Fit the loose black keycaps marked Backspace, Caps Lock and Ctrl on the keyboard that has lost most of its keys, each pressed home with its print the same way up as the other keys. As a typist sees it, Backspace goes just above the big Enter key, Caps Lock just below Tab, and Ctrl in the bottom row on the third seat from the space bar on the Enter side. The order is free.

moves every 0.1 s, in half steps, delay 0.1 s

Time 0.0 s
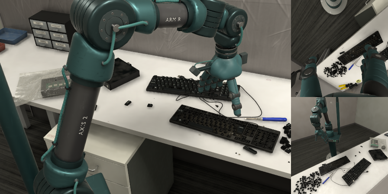C535 R542658465500600500464500593126t500424645i535574647m512574647r488574647l465574647

hold
Ri500503499l500503499
Ri500511495l500511495
Ri500517491l500517491
Ri500520489l500520489
Ri500514491l500514491
Ri500513490l500513490
Ri500506495l500506495
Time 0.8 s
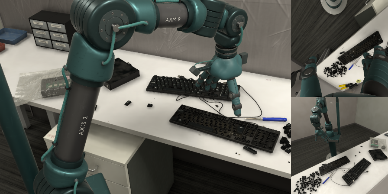C535 R542658465500600500464500593126t500424645i535595636m512574647r488574647l465595636

Ri500509492l500509492
Ri500506494l500506494
R493504507t500504500m500496500r500496500
R485512519t500507500m500493500r500493500
R471526537500504500500t500510500m500490500r500490500
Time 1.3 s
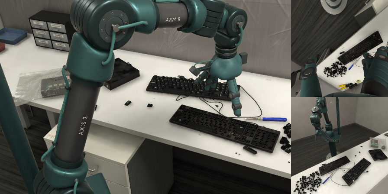C535 R542658465500600500465500593126t500424644i535600632m512574647r488574647l465600632

R456538554500508500500t500511500m500490500r500490500
R444546568500512500500t500510499m500489499r500489499
R436552579500516500500t500508499m500489499r500489499
R430558584500520500500t500507500m500489500r500489500
R429560586500520502500t500506500m500490500r500490500
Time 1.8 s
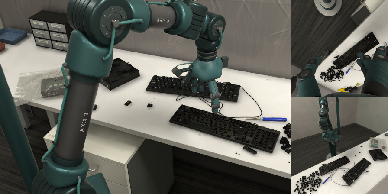C535 R532667478500600500471500596103t500437645i535598633m512558647r488558647l465598633

R430558584500520502500t500507499m500489498r500489498
R429558586500520500500t500508499m500488493r500488493
R430556584502520500500t500509499m500488489r500488489
R431558586502520500500t500510499m500489486r500489486
R430558584500520500500t500510497m500490490r500490490
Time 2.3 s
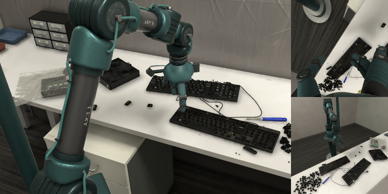C535 R511684503500600499492501600074t500446644i535598633m512538641r488538641l465598633

R428558584500520502500t500511493m500495494r500495494
R431558586502520502500t500511490m500497498r500497498
R432556584502518500500t500510488m500496500r500496500
R432558584500518500500t500510489m500497500r500497500
R430558584500520500500t500509492
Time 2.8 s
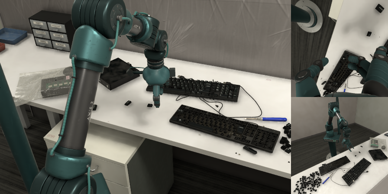C535 R492700526500600499510501599049t500462636i535598633m512529631r488529631l465598633

R432556584502520500500t500499501i500504497m500498499r500498499l500504497
R431556586502520500500t500496502i500504496m500499500r500499500l500504496
R431558586500520500500t500499500i500504496l500504496
R430558584500520502500t500503498
R436558581502516502500
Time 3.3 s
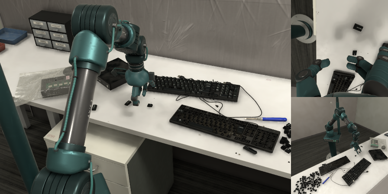C535 R474715549500600498529502596042t500466630i535601631m512526630r488526630l465601631

R446552571502510500500
R459542559t500504500
R474530541t500503500
R487518522
R493508509
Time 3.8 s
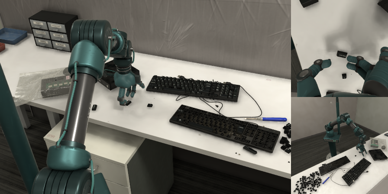C535 R461728567500600498537502593038t500470629i535602629m512526631r488526631l465602629

hold
hold
hold
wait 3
R498508502
R499518504500502500500
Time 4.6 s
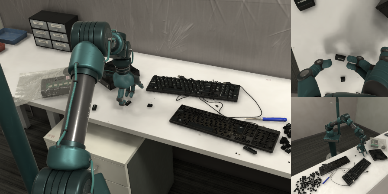C535 R460729568499600499537502593037t500471629i535602629m512526631r488526631l465602629

R499524504
R498522502
R498516502
R500508500
hold
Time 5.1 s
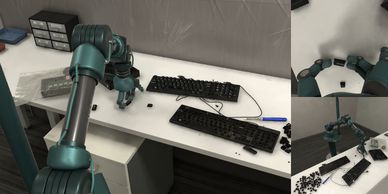C535 R460733569499600498538502593037t500471629i535602629m512526631r488526631l465602629

R500500500
Rt500501500m500498500r500498500
Rt500505500m500495500r500495500
hold
Rm500495500r500495500
Rt500504500m500495500r500495500
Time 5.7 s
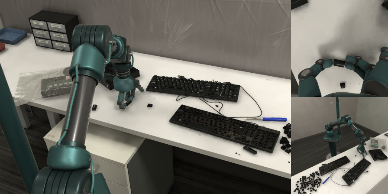C535 R460734569499600499538502593030t500474629i535602629m512522631r488522631l465602629

Rm500495500r500495500
Rt500503499m500497500r500497500
Rt500499499m500500499r500499500
Rt500501498i500498502m500499499r500498499l500498502
Rt500501498i500495504l500495504
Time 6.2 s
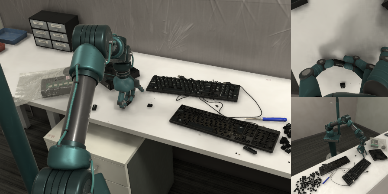C535 R460734569499600499538502593024t500476629i535602629m512518630r488519631l465602629

Rt500503499i500494505m500497500r500497499l500494505
R500496500t500503499i500494505l500494505
R500490500i500494505r500496499l500494505
R500484500t500503500i500494505l500494505
R500482500i500493505m500499500l500493505
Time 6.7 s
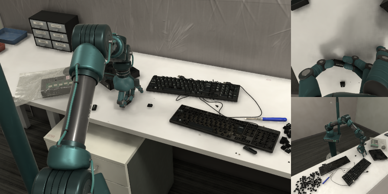C535 R460733569499600499538501593021t500477628i535595635m512515630r488518631l465595635

R500488500t500503499i500493504r500496498l500493504
Rt500504499i500495503m500499500r500495498l500495503
R500500500i500495503m500499500l500495503
hold
R500498500t500503499i500497502l500497502
R503484495t500502499i500499500l500499500
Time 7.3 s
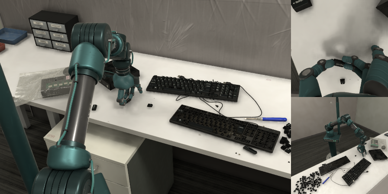C535 R460731569499600499538502593020t500478629i535586641m512514630r488518631l465586641

R511466490500496500500i500503498l500503498
R527452480500476500500i500505497m500501500r500496498l500505497
R546448468500452500500t500502500i500506496l500506496
R566464459500434502500i500505497r500496499l500505497
R578486453500422502500i500505497l500505497
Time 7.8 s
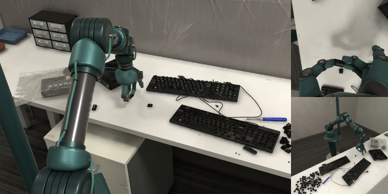C535 R465721564500600499520501598020t500477629i535589639m512514630r488518631l465589639

R586500452500416500500t500502499
R586504454500416500500i500503498l500503498
R588506454500416500500
R590506453502414500500i500502499l500502499
R588508454502414500500
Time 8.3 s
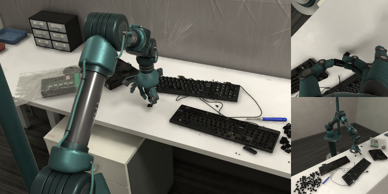C535 R487720552499600499448500585021t500477629i535595636m512515630r488518631l465595636

R586508454500416500500i500501499l500501499
R580516457500428498500i500503498l500502498
R575524460500440498500
R556528469500464500500
R537526480
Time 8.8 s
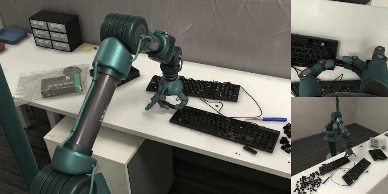C535 R509724540500600500405500531020t500477629i535596635m512515630r488518631l465594636

R515514492
R504504497
hold
hold
hold
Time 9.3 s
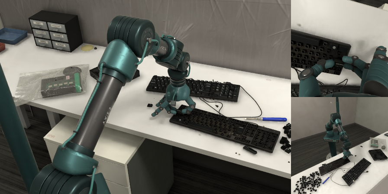C535 R514727537499600500403500526021t500477629i535597634m512515630r488518631l465594636

R500500500
hold
hold
R500504502
R500508502500502498500
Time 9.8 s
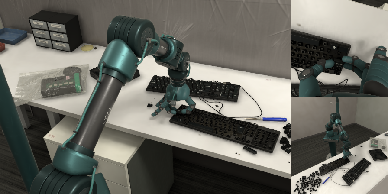C535 R514727537500600500403500526021t500477629i535597634m512515630r488518631l465594636

R500510500
R500508500500500500500
R500506500
R500504500
hold
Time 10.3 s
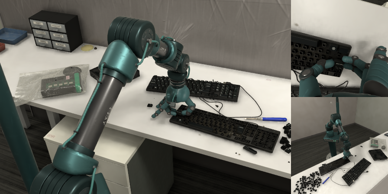C535 R514729537500600500404500526021t500477629i535597634m512515630r488518631l465594636

R500502500
hold
hold
Rt500501499r500498499l500504497
Rt500501500i500501500r500499500l500501499
Rt500499500r500501500l500500501
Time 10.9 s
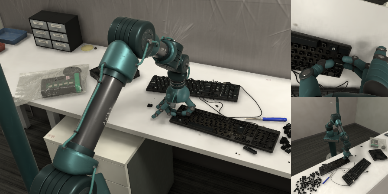C535 R514730537500600500404500526021t500477629i535597634m512515630r488518631l465595636

Rm500501500
Rt500499500i500500501m500502500r500501500
Rt500498500i500498502r500501500
Rt500496500i500498502m500504500r500503500
Rt500494499i500501499m500507500r500506499l500504497
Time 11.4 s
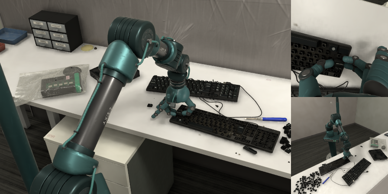C535 R514730537500600500404500526023t500476629i535598634m512516630r488519632l465593637

Rt500496500i500504496r500505499l500506495
Rt500499500i500505496m500505501r500503499l500508494
Rt500501500l500504496
Rt500502500r500499500l500504496
Ri500504496l500504496
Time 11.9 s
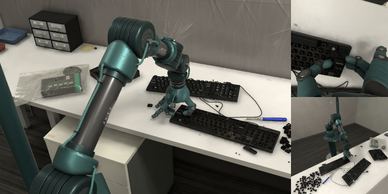C535 R514730537500600500404500526033t500472628i535598633m512523631r488524631l465598633

hold
Ri500503497
Ri500503498
hold
R500498500i500503497
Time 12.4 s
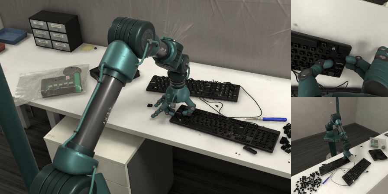C535 R514730537500600500404500526031t500474628i535600631m512523631r488523631l465602629

R500494500500500502500
R500488500501500504500
R494486503503500508500
R489486506503500508500
R483490509501500508500
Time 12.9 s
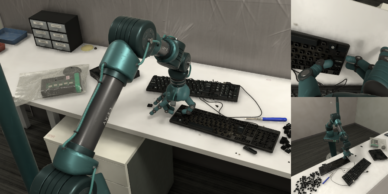C535 R514728538497600501404497526031t500474629i535602629m512523631r488523631l465602629

R481496511501500508500
R483502509501500506500
R489506506
R494508503500500502500
R498512500
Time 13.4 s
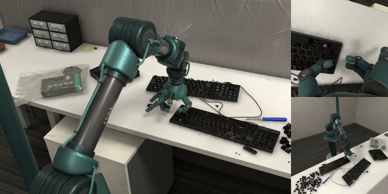C535 R510727540492600502404492526031t500474629i535603629m512523631r488523631l465602629

R500516500
R500520500
R500522500
R498526500
R496532501
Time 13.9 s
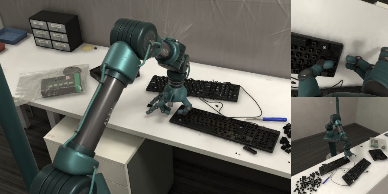C535 R510730540492600502404492527029t500476625i535603629m512523631r488523631l465602629

R496536501
R494536501t500497507
Rt500495509
Rt500494510
Rt500493511
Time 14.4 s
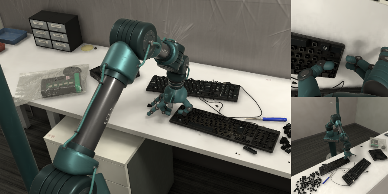C535 R511731540494600502404494527027t500478622i535603629m512523631r488523631l465602629

Rt500492512
Rt500491513
R492530499t500490514
R492516499t500489514
R492500501t500488514
R494488501
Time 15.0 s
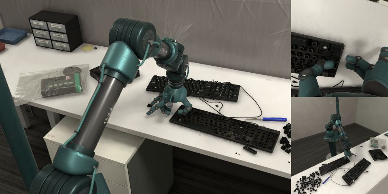C535 R510730540494600502404494527028t500477626i535603629m512523631r488523631l465602629

R498478498t500488508m500502500r500502500
R498468498t500485505m500505500r500505500
R488462504500498502500t500487501m500506500r500506500
R461460512502488500500t500498495m500504500r500504500
R430462519502474500500t500505493
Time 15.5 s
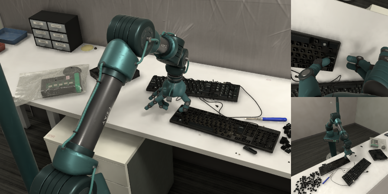C535 R508723540492600502404492526045t500463637i535603629m512527631r488527631l465602629

R402480524504456497500t500507493
R385498528503440495500t500505495
R379508531503434495500
R379508531503434495500
R379506531503432495500
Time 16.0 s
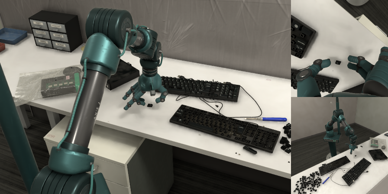C535 R483719547494600502402494483042t500468629i535603629m512529631r488529631l465602629

R379508531503432495500
R379508531501432496500
R377508532501432496500
R379508531501434496500
R382512533501436496500
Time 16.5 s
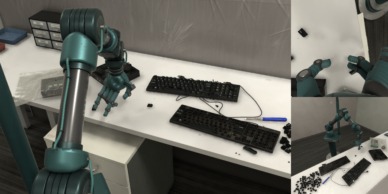C535 R450721556498600501431499428042t500469629i535603629m512529631r488529631l465602629

R394520531501448496500
R409526529500462498500
R437526524500480500500
R460522518
R483512509502500500500
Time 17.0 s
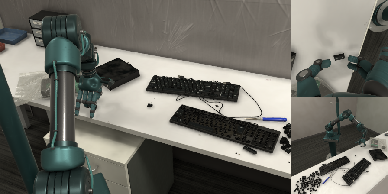C535 R424726564500600501467501406042t500469629i535603629m512529631r488529631l465602629

hold
R500500500
hold
hold
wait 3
R500512500
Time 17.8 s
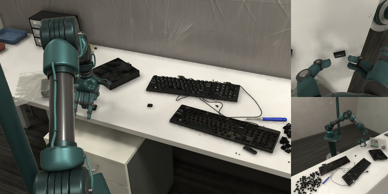C535 R422728565500600502467502406042t500469629i535603629m512529631r488529631l465602629

R500522498
R500528498498500500500
R500526500
R500518500
R500508500
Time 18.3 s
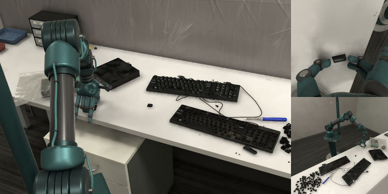C535 R422733565500600501467501406042t500469629i535603629m512529631r488529631l465602629

hold
R500502500
Rt500502500m500498500r500498500
Rt500506500m500495500r500495500
hold
Rm500495500r500495500
Rm500495500r500495500
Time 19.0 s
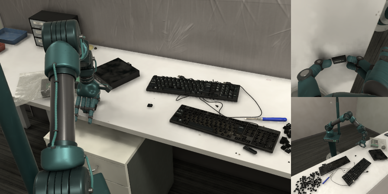C535 R422734565500600501467501406035t500472629i535603629m512525631r488525631l465602629

Rt500503500m500495500r500495500
Rt500503499m500499500
Rt500500498i500499501m500499499r500500499l500500501
Rt500501498i500495504m500498499r500500499l500497503
Ri500494505r500500499l500494505
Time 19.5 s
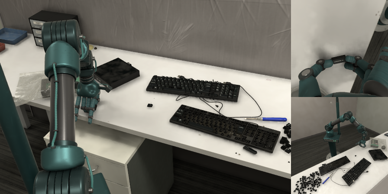C535 R422734565500600501467501406028t500474629i535602629m512522631r488520631l465602629

Rt500502499i500494505m500495499r500497500l500494505
R500494500i500494505l500494505
R500490500t500503500i500494505l500494505
R500484500i500493505l500493505
R500482500t500504499i500494504r500499499
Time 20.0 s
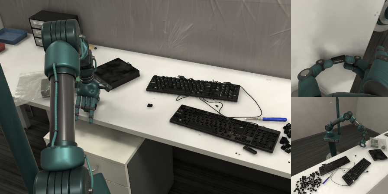C535 R422733565500600501467501406027t500474628i535595635m512521631r488518630l465596635

R500486500i500497502m500495498
Ri500497502r500499500l500497502
Ri500497502l500496502
hold
R502498500t500503499i500499500
R504486497i500501499
